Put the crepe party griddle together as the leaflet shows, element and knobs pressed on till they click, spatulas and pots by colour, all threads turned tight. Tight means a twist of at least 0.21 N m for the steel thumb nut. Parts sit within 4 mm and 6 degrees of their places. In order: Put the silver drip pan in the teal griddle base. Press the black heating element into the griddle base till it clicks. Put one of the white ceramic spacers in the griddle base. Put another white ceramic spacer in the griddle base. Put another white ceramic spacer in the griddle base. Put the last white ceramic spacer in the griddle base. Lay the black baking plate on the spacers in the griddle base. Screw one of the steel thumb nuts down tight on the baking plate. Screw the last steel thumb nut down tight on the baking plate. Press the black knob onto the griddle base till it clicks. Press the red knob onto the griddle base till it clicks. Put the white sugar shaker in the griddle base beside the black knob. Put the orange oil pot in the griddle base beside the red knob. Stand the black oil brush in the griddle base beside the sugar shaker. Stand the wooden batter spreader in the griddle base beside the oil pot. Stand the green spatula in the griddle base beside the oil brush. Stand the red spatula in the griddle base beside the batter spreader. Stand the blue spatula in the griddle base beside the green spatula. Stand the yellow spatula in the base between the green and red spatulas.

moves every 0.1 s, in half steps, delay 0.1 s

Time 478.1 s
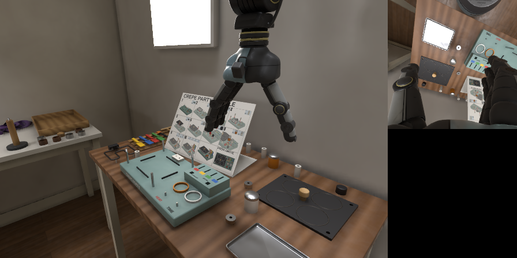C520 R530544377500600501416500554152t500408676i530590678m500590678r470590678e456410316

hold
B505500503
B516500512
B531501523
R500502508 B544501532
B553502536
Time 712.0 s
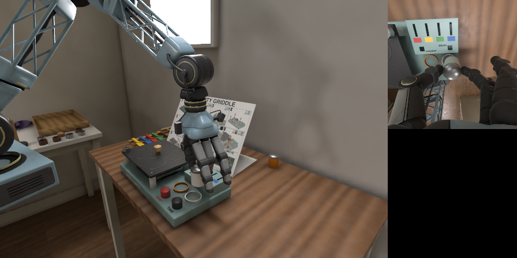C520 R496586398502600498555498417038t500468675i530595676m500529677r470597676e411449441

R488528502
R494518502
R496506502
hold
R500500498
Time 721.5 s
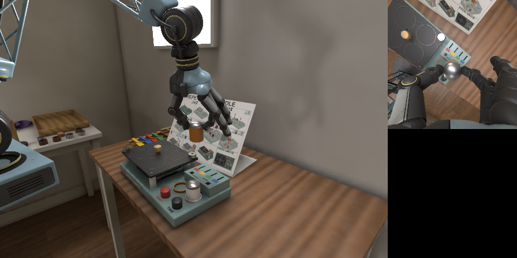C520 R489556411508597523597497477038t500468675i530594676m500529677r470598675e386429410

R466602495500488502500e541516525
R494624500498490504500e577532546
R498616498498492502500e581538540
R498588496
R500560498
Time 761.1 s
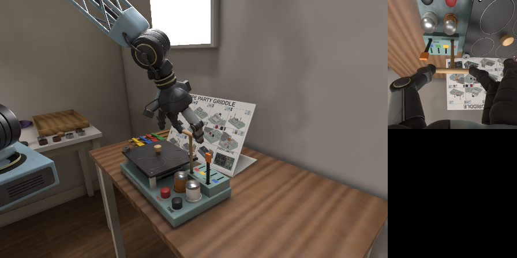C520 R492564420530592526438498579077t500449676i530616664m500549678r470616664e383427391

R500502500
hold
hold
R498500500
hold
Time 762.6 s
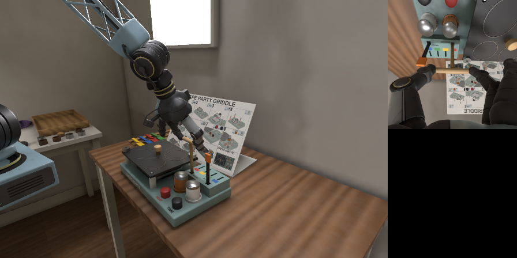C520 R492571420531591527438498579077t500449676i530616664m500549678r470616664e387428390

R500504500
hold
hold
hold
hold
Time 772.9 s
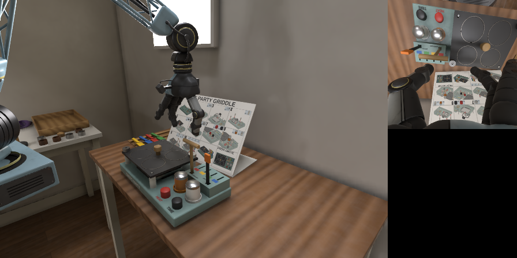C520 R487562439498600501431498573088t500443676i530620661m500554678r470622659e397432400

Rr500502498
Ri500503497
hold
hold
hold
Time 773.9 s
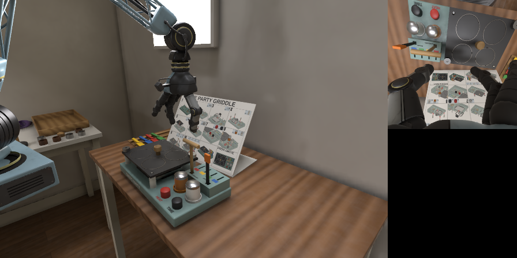C520 R486561439498600502431498572088t500443676i530624657m500554678r470624657e397432400

R458496595500474500500t500506500m500494500
R447496619500468500500t500509500m500491500
R447498615502466502500t500511500m500489500
R449500611502462502500t500512500m500488500
R451500615502460502500t500512500m500488500
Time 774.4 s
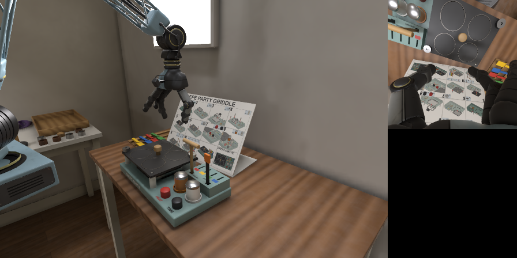C520 R474561468497600501413497549066t500454676i530624657m500543678r470624657e396432407

R449500615502460502500t500512500m500488500
R449502613502460502500t500512500m500488500
R449500613502458500500t500512500m500488500
R451500613500458500500t500512500m500493500
R451500611500458502500t500506500m500494500
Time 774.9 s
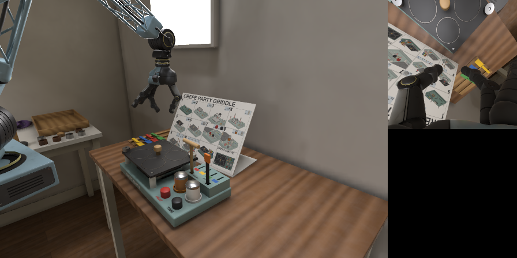C520 R460561499496600500401496512033t500470676i530624657m500526678r470624657e402436418

R449502613502458502500t500506500m500496500
R449504613502458502500t500508497i500498502m500487496r500498502
R449506613502460502500t500502500i500501500m500498500r500501500
R451516613502460500500t500501500
R453530607502462500500
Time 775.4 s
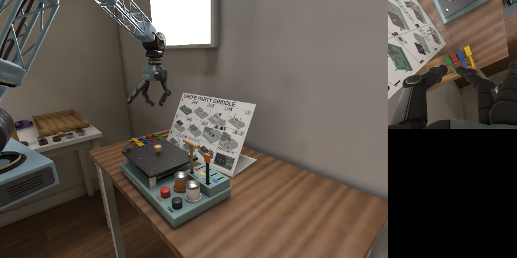C520 R446562529495600498404494472020t500476675i530625657m500520678r470625657e409445434

R456550599500464502500
R462572587500466502500m500501500
R473594563502468500500
R483610538502472500500
R492616514502476500500
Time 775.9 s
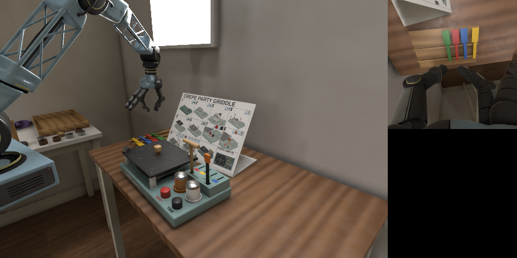C520 R437584550494600495417493444023t500476676i530624658m500522678r470625657e418461453

R498612502502480500500
R500586498502486500500
R500558498
R500534498
R500520498
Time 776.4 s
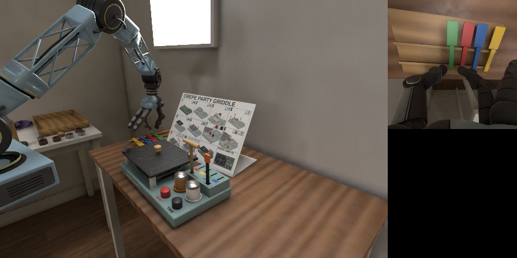C520 R437605550495600495424493435023t500476676i530624658m500522678r470625657e424470459

R500510498
hold
hold
hold
R506510502500498500500
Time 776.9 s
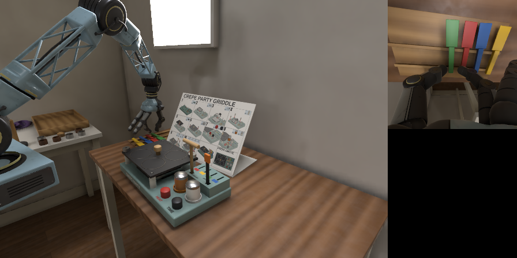C520 R437606550495600496424493436023t500476676i530624658m500522678r470625657e424471459

R512520504
R510524504500498500500
R504520502
R502514502
R504512502
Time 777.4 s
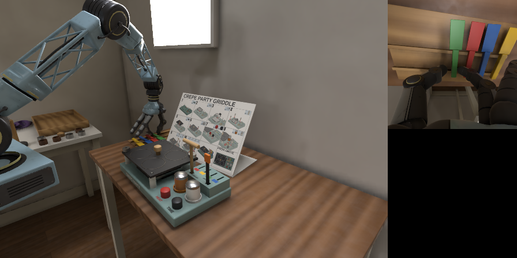C520 R439611551495600496425493435023t500476676i530624658m500522678r470625657e426475461

R504510502
R502506502
hold
hold
Rt500501500m500498500
Rt500505500m500495500
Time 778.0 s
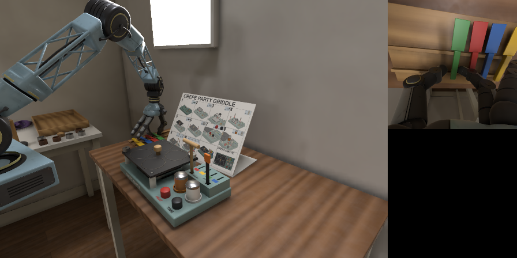C520 R439613551495600496425493435023t500476676i530624658m500522678r470625657e427476462

hold
Rt500505500m500495500
Rt500505500m500495500
Rt500505500m500495500
Rt500501500m500498499r500499501
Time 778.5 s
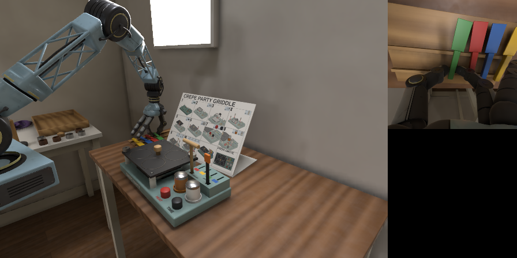C520 R439613551495600496425493435012t500481676i530624658m500517679r470625657e427476462

Ri500499500r500498502
Ri500499501r500497502
R498500498t500500499
R496500496i500501499
R494500494r500499501
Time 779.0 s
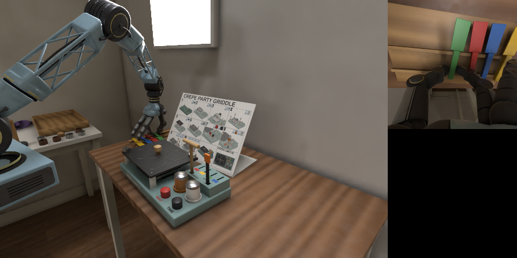C520 R439613551495600496425493435012t500481676i530622660m500517678r470622659e426475462

R494500494
Ri500499500
Ri500499501
Ri500499501m500499500r500499501
hold
hold
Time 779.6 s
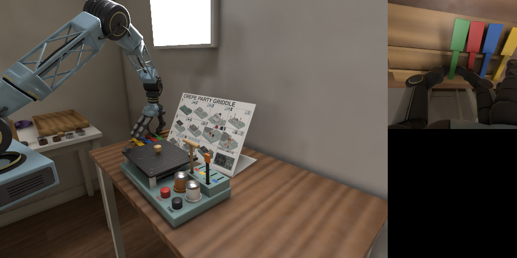C520 R438613550495600496425493435013t500481676i530621660m500517678r470621660e426475461

hold
hold
R500498500
R500496500
R500488498
R500478496
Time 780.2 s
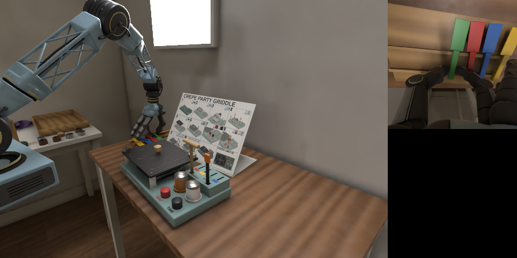C520 R438612550495600496425493435013t500481676i530621661m500517678r470620661e426474461

R504456494496500496500
R506436494488498490500
R504436496476498479500e457484523
R502448498465498469500e445502553
R502454500457496463500
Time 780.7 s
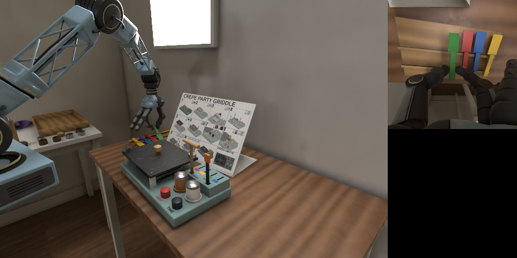C520 R440598548509598480425493435012t500481676i530621661m500517678r470620661e417470465

R502452498455496459500
R502450496453496457500
R504452496453496459500
R502462498461496465500
R502472498471498471500
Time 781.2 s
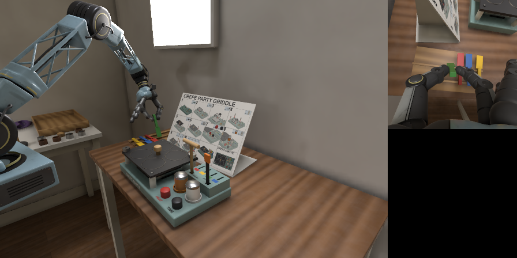C520 R441585546540575447425493434012t500481676i530621661m500517678r470620661e400477483

R502480496478500479500
R500490498486500488500
R500496498
hold
hold
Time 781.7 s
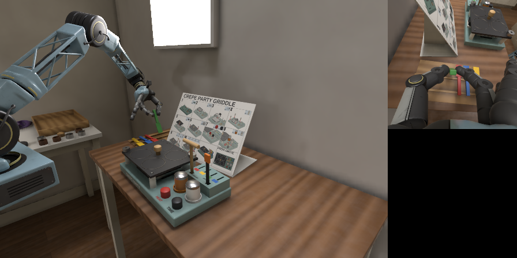C520 R442582546547564440425494435012t500481676i530621661m500517678r470620661e396480488

hold
hold
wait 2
R502500500
hold
R500500498
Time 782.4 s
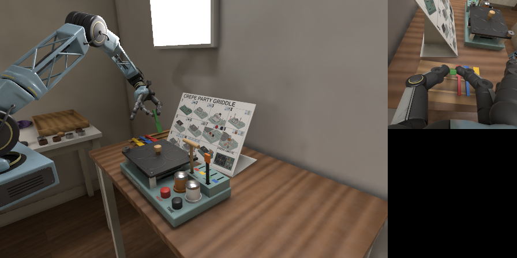C520 R442582546547564440425494435012t500481676i530621661m500517678r470620661e396481488

hold
R500500500t500501500m500498499
R504506496510502510500t500503499i500498501m500496498r500498502
R510512488525504525500i500497503m500495498r500496503
R514512484537506533500i500495504
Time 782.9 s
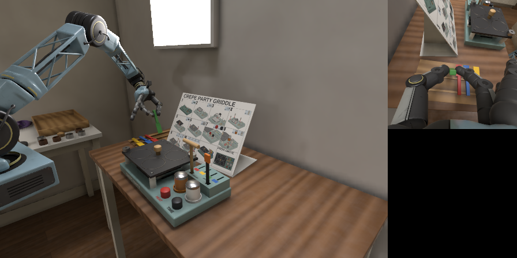C520 R442584545541573445424493435011t500481675i530619662m500516678r470619662e400477483

R512512484541508535500i500494505r500498502
R510512488541508535500i500496503m500497499r500496503
R510510488543508537500
R510510486543508535500r500498501
R510512486541508533500i500499500r500499501
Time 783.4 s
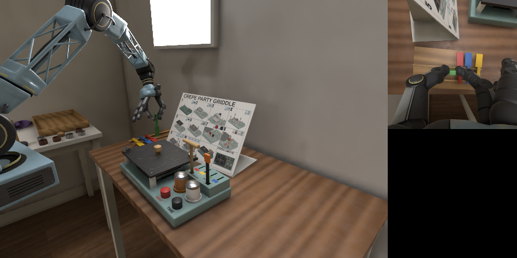C520 R444587543514595472422493438011t500481675i530614666m500516678r470614666e414464461

R508520488535508529500i500499501r500498501e546480427
R510530488528506521500i500498501
R502528498518502512500i500497502r500499500
R492514512i500499500r500499501
R483500522i500499500
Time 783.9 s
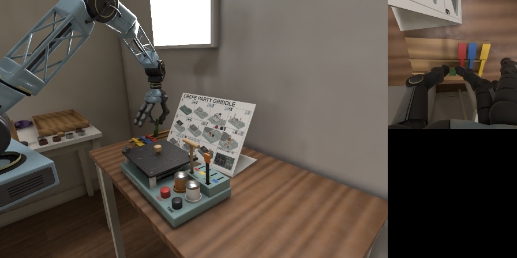C520 R445593541496600495420494440011t500481675i530611668m500516678r470612667e422462450

R477490527502500502500
R479488528
R479490530r500501499
R477492529
R477494527
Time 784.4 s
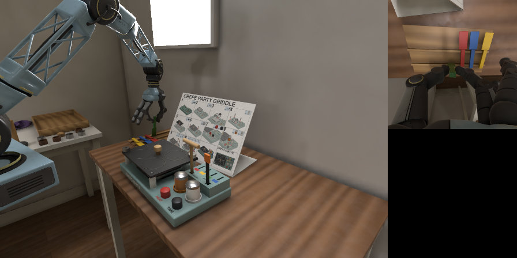C520 R440591549494600496420493440011t500481675i530610667m500516678r470611668e420464454

R486496520r500499500
hold
R502490500
R504474494
R504454494500504500500
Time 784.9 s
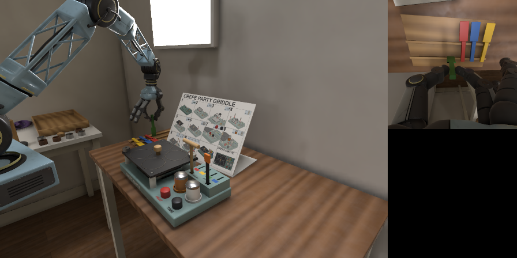C520 R438588552495600496420494440011t500481675i530610667m500516678r470610668e419463455

R502438496500510500500
R506418488500520500500
R515400472500534500500
R529402449500546498500
R544420425500554498500
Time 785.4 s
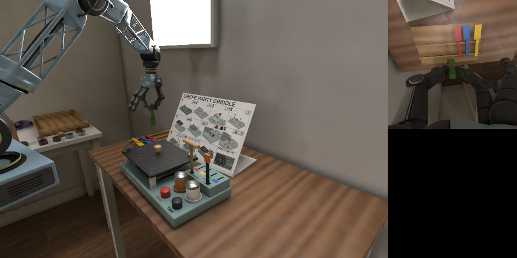C520 R440568547495600498410494457011t500481675i530610667m500516678r470610668e412452445

R552444411500558500500
R554464405500560500500
R554482407498560500500
R550490411498560500500
R548496413498562500500
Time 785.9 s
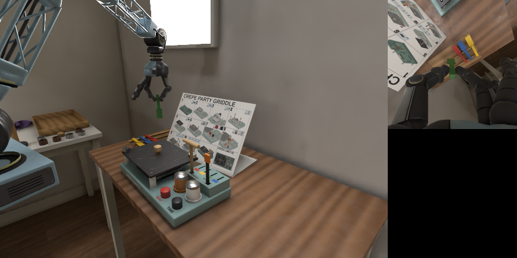C520 R454556523495600501401495511011t500481675i530610667m500516678r470610668e405441429

R548498415498562500500
R548498417498560500500
R548500417498560498500
R546500419498560498500
R544500421498560498500
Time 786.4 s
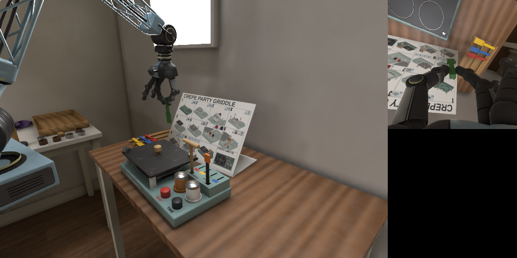C520 R467556500497600503424496564011t500481675i530610667m500516678r470610668e400436420

R544500421498560498500
R544498421498560500500
R544498421498560500500
R546500421498560498500
R546500419498560498500
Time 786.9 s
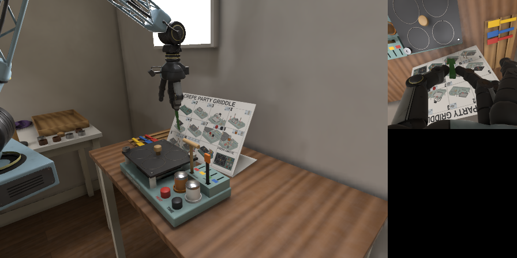C520 R479556479499600503471497596011t500481675i530610667m500516678r470610668e397434415

R546500417498560500500
R550500415498560500500
R550500413498560500500
R552500409498560500500
R554502405498560500500
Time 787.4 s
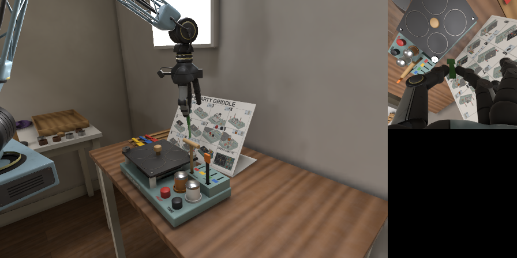C520 R494556453500600502534498594011t500481675i530610667m500516678r470610668e399434411

R558504399498558500500
R558510395498556500500
R558520397498550500500
R556532403498544498500
R542540427498532498500
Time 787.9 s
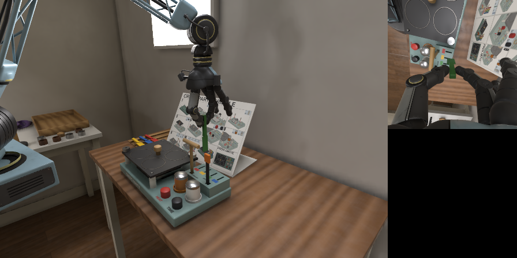C520 R508559428500600501573499569011t500481675i530610667m500516678r470610668e408438408

R523538459498514500500
R510528484498504500500
R504522492
R502514494500500498500
R502508496
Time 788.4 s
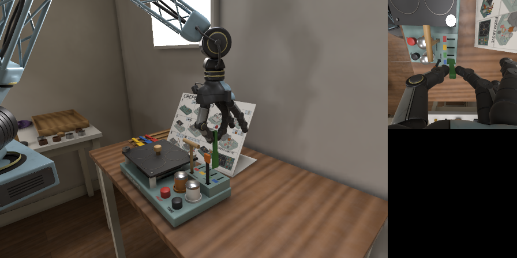C520 R513568419500600500580500560011t500481675i530610667m500516678r470610668e414441408

hold
hold
hold
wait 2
R498500502
hold
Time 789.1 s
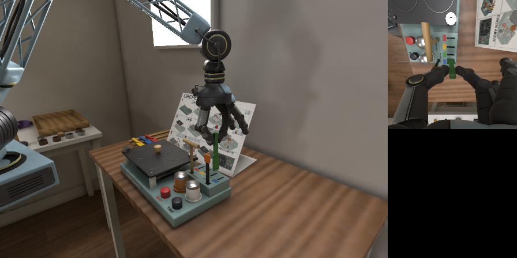C520 R514568419501600500580499560011t500481675i530610667m500516678r470610668e414441408

hold
hold
R500508498506500506500
R500518498512498510500
R502520498
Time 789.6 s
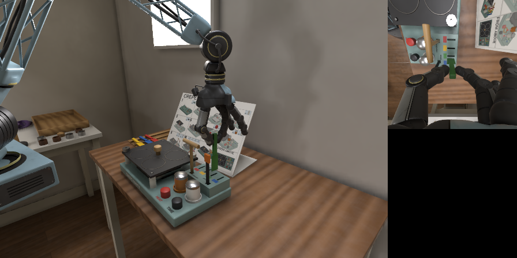C520 R513570419497600504580500560011t500481675i530610667m500516678r470610668e417442407

R500516500
R498510502
R500508498
R500508498
R500508500
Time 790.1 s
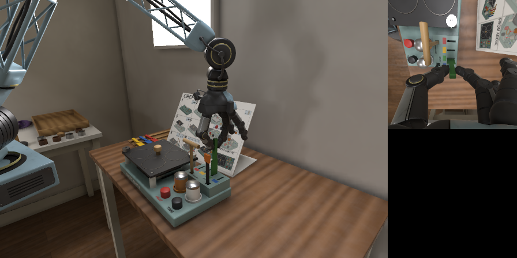C520 R513574419496600505580500561011t500481675i530610667m500516678r470610668e418443406

R500508500
R500506500
R498504500
hold
R500500500
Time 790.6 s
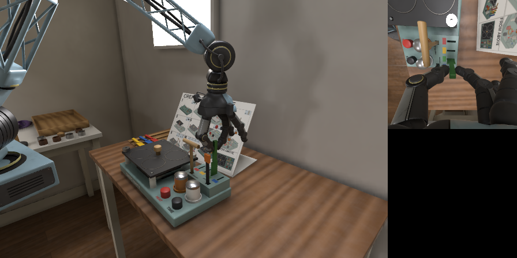C520 R513575419496600505580499561011t500481675i530610667m500516678r470610668e419443407

hold
R500500500500500502500
R500506498498498508500
R502512498494498514500
R502518500488500520500
R502522502481502524500
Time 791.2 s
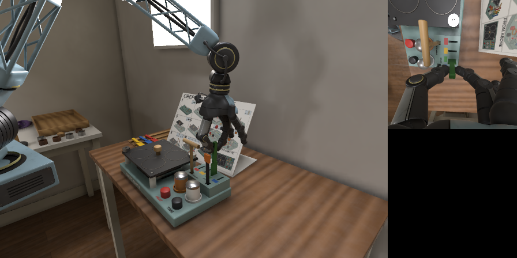C520 R513577419487599501579510561011t500481675i530610667m500515678r470610668e425448409

R502522502481500522500
R502520502486500520500
R500512500492500512500
R498510500
hold
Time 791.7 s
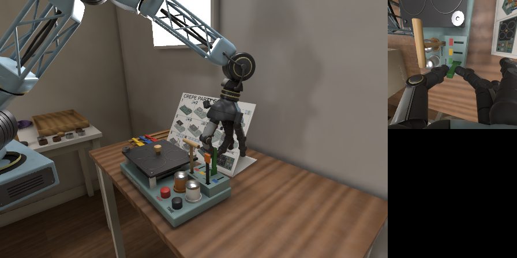C520 R513582419473596490576527559012t500481676i530610667m500516677r470610668e433456415

hold
hold
R502502500t500502499m500499500
Rt500501500m500500501
R502500502t500499500m500501500
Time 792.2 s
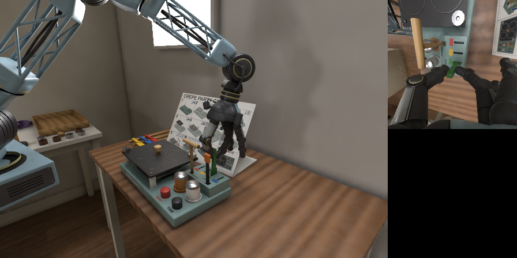C520 R513582419474596490576527559012t500480676i530610667m500516678r470610668e433456415

R502498502
R500494502t500498500m500501499
R500488500m500501500
R500472500t500496500m500504500
R502458500t500497500i500503498r500503498
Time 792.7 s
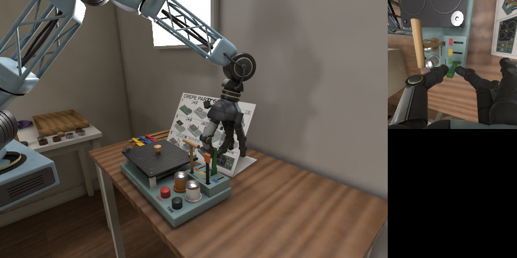C520 R514580419474596490576527559016t500479676i530610667m500518678r470610668e432455415

R504446504i500508494r500508494
R504444510i500510493m500502500r500510493
R489460528500494500500i500509494r500509493
R469482549500484500500i500507495r500507495
R448502575502468498500i500504497r500505496
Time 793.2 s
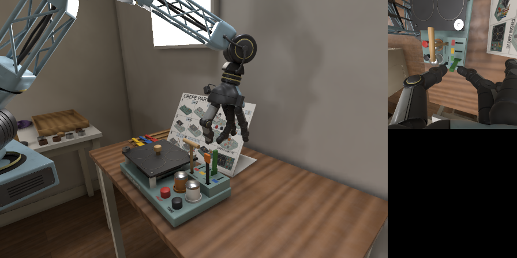C520 R512568423474596490574527561022t500476676i530621660m500522678r470620660e427450416

R438514591502454496500i500502498
R436520595502446494500
R438522591504442496500r500502498
R440522583506440496500i500503497
R444522577506440496500
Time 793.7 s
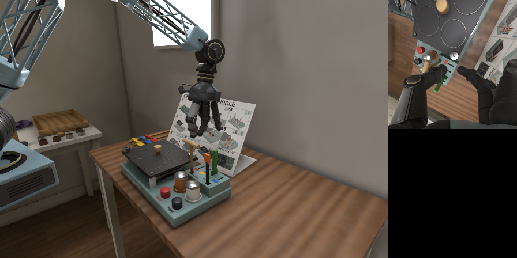C520 R496573447485597483539522589022t500476676i530622660m500522678r470622659e415444422

R448520573506440498500
R450520571506440498500
R454520567508440498500
R452518565508440500500
R455518563508440500500
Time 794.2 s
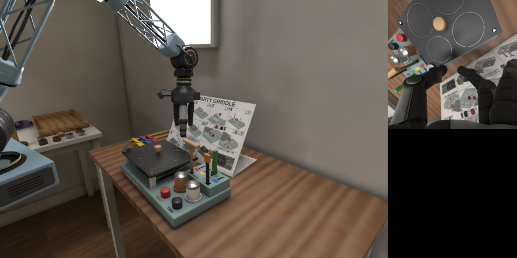C520 R482579468498599483479516596022t500476676i530622660m500522678r470622659e408441425

R457520561508440502500
R455518561506442502500
R457518561506442502500
R457518563508440504500
R459518561508440504500
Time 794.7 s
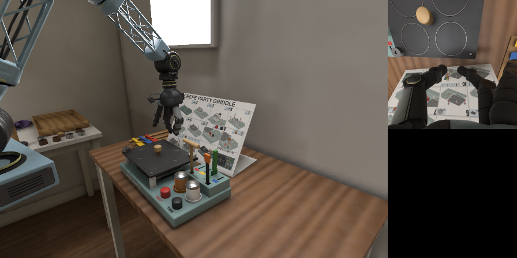C520 R471584483504599489434511574022t500476676i530622660m500522678r470622659e407441426

R457520561506442504500
R457520563506442506500
R457518563506440506500
R457520563504440506500
R452520567504440506500
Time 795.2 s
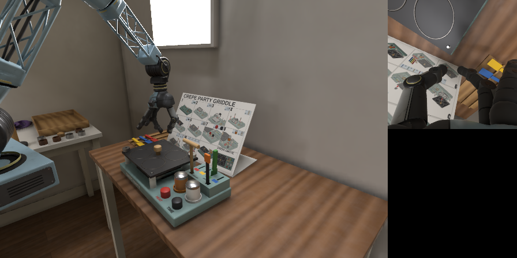C520 R458589502503600496402504521022t500476676i530622660m500522678r470622659e411445430

R452522571504442506500
R452522571502442508500
R448522577502440508500
R444526583502440506500
R442528587500442506500
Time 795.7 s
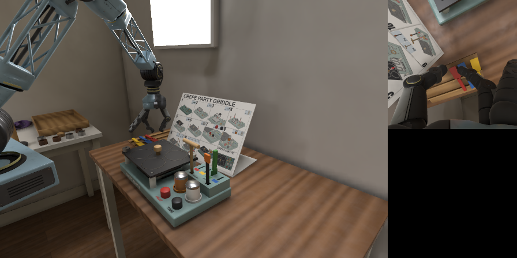C520 R446595521498600498405498470022t500476676i530622660m500522678r470622659e419453438

R440534591500446506500
R442536587500452506500
R455532563500470504500
R471526541500486502500
R485518522
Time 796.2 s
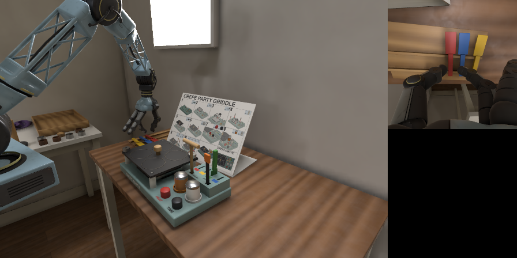C520 R431604542495600495425493434022t500476676i530622660m500522678r470622659e424466453

R492512514502498500500
R496504506
hold
R500500500500500500500
R500500500
